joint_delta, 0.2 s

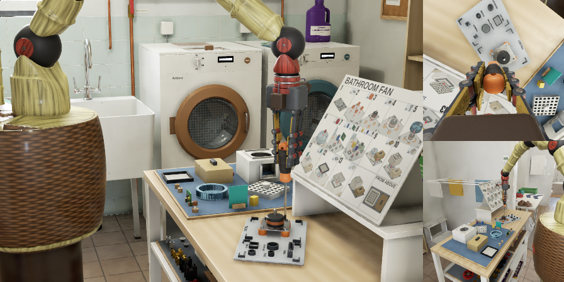R joints 58 36 25 67 0 51 110, 410 -597 216, 0 -1 -100, -22 98 -1, 31. Torso joints 396. Base. Camera -640 -1631 616, 60 76 -24, 78 -62 0

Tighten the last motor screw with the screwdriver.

R496468495517502522473491
